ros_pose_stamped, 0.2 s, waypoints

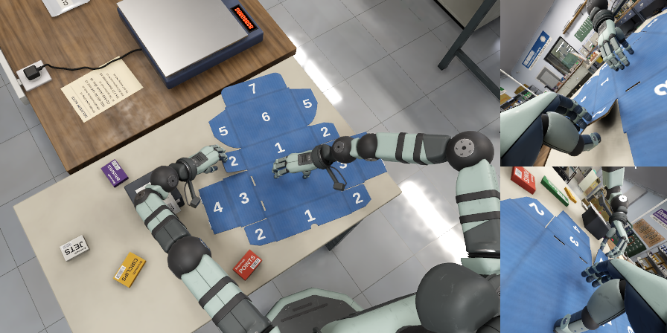R 530 -3 21, 6 15 -99, 31 94 16, 73, tips 13 -4 104, 18 82 105, 3 82 105, -10 82 102. L 622 184 38, 12 -38 -92, -40 83 -39, 18, tips 13 -23 104, 18 -56 105, 3 -52 104, -10 -56 102. Base. Camera 148 282 1210, 35 -14 -93, -32 -95 3
right_pose: {position: {x: 0.5296, y: -0.0029, z: 0.0207}, orientation: {x: 0.161, y: 0.984, z: 0.077, w: 0.018}}
right_gripper: {position: 0.0729}
right_thumb: {thumb_x: 0.0128, thumb_y: -0.0036, thumb_z: 0.1044}
right_index: {index_x: 0.0177, index_y: 0.0818, index_z: 0.1055}
right_middle: {middle_x: 0.0034, middle_y: 0.0819, middle_z: 0.1052}
right_ring: {ring_x: -0.0104, ring_y: 0.0820, ring_z: 0.1022}
left_pose: {position: {x: 0.6215, y: 0.1837, z: 0.0375}, orientation: {x: -0.213, y: 0.956, z: -0.203, w: 0.016}}
left_gripper: {position: 0.0183}
left_thumb: {thumb_x: 0.0126, thumb_y: -0.0232, thumb_z: 0.1042}
left_index: {index_x: 0.0177, index_y: -0.0558, index_z: 0.1050}
left_middle: {middle_x: 0.0034, middle_y: -0.0524, middle_z: 0.1036}
left_ring: {ring_x: -0.0105, ring_y: -0.0562, ring_z: 0.1023}
base: {forward: 0.0000, left: 0.0000, turn_left: 0.000}

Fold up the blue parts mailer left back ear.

right_pose: {position: {x: 0.5273, y: -0.0048, z: 0.0010}, orientation: {x: 0.156, y: 0.983, z: 0.097, w: 0.017}}
right_gripper: {position: 0.0579}
right_thumb: {thumb_x: 0.0117, thumb_y: 0.0090, thumb_z: 0.1062}
right_index: {index_x: 0.0176, index_y: 0.0823, index_z: 0.1056}
right_middle: {middle_x: 0.0034, middle_y: 0.0822, middle_z: 0.1047}
right_ring: {ring_x: -0.0105, ring_y: 0.0816, ring_z: 0.1022}
left_pose: {position: {x: 0.6229, y: 0.1568, z: 0.0275}, orientation: {x: -0.216, y: 0.955, z: -0.203, w: 0.013}}
left_gripper: {position: 0.0193}
left_thumb: {thumb_x: 0.0124, thumb_y: -0.0231, thumb_z: 0.1042}
left_index: {index_x: 0.0177, index_y: -0.0554, index_z: 0.1050}
left_middle: {middle_x: 0.0034, middle_y: -0.0567, middle_z: 0.1055}
left_ring: {ring_x: -0.0104, ring_y: -0.0560, ring_z: 0.1023}
base: {forward: -0.0001, left: 0.0006, turn_left: 0.000}
